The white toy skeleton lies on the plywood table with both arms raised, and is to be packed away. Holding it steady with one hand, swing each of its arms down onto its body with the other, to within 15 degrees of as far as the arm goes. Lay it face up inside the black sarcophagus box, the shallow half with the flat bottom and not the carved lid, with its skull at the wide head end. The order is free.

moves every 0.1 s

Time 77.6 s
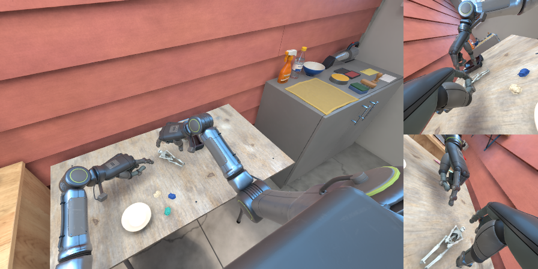C544 R466662403487595528403482514059t518503650i524610652m506551609r489548578l475546571e547644326 L433671372524593528440537429000t539407612i534369644m506452576r488456570l474455565e427643262

Rm501499483
Rt500492498i497506498m501500494
Rm500501495
Rt500503501i499496501
R499499499501499499500t500509501i500490502
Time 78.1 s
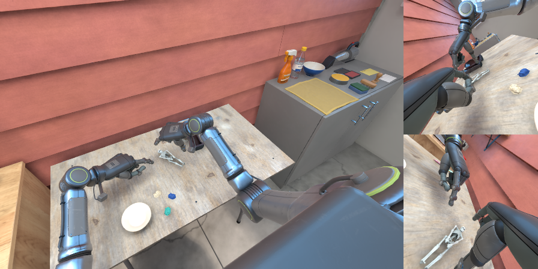C544 R466662403487595528403482514079t518489647i518622648m507551588r489548578l475546571e547644326 L433671372524593528440537429000t539407612i534369644m506452576r488456570l474455565e427643262

R498499500501497499500t500512501i500487501
R497499501502495499500t500512500i500487500
R497499502503492499500t500511500i500489500
R496499502504490499500t500511500i500490500
R496499503505488499500t500511500i500490500
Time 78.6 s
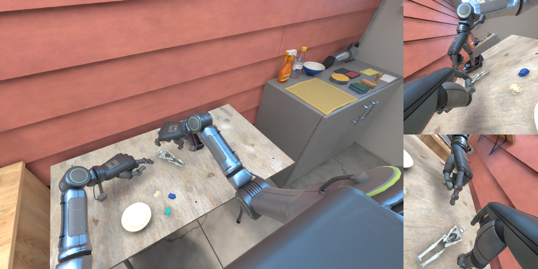C544 R464662404485594530401484504051t518508648i518602649m507552588r489548578l475546571e546643328 L433671372524593528440537429000t539407612i534369644m506452576r488456570l474455565e427643262

R495500503505486499500t500511500i500489500
R494499503506485499500t500511500i500489500
R493500504506485499500t500510500i500489500
R493499504506485498500t500509500i500489500
R494500504506485498500t500509500i500495500
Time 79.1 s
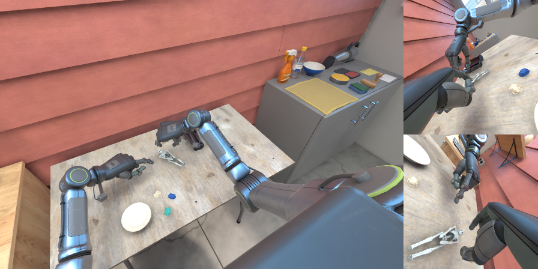C544 R462662406481592534402486484029t518522648i518587649m507551588r489548578l475546571e545640333 L433671372524593528440537429000t539407612i534369644m506452576r488456570l474455565e427643262

R494499504506485498500t500503500i500496500
R495499504506485499500t500503500
R495499504506485499500t500503499i500495499
R494499504506485499500t500499500i499500500
R494499504506485498500t500501500i500499500
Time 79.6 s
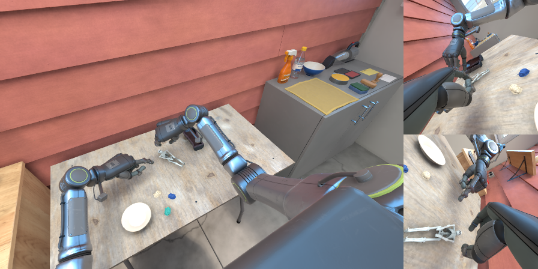C544 R459662409474589537409491460021t518527648i518583649m507551588r489548578l475546571e543636337 L433671372524593528440537429000t539407612i534369644m506452576r488456570l474455565e427643262

R494500504506485498500t501510498i501491498m500500498r500500498l500501498
R494500504506486498500t500502500i500499500m500501500r500500501l500501500
R494501504505486499500i499502500l500500501
R495501504505487499500i499505501
R495504503505488499500m500500501
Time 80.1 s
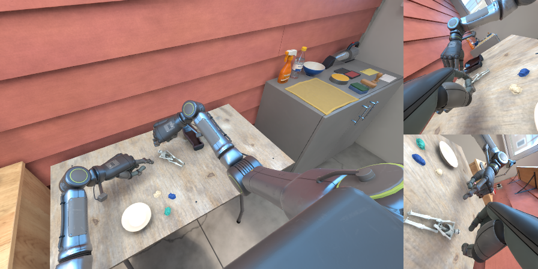C544 R457663411469587538418496443019t518530648i518582649m507552588r489548579l475546571e540631342 L434671372524593528440537429000t539407612i534369644m506452576r488456570l474455565e427643262

R496509503505489498500t500499500
R496512502503491499500
R498513500502495499500
R499510499
hold
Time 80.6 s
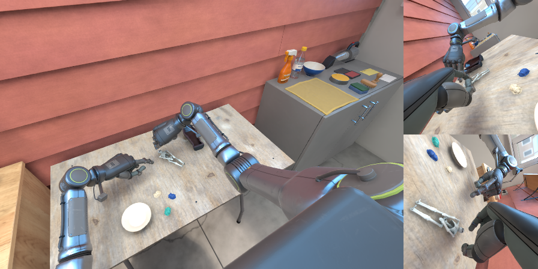C544 R455668412466586539425500434020t518529648i518583649m507552588r489548579l475546571e537630344 L434671372524593528440537429000t539407612i534369644m506452576r488456570l474455565e427643262

hold
hold
R499500498500497500500
R497500496500493500500
R495500494500487500500
R494499493500483500500
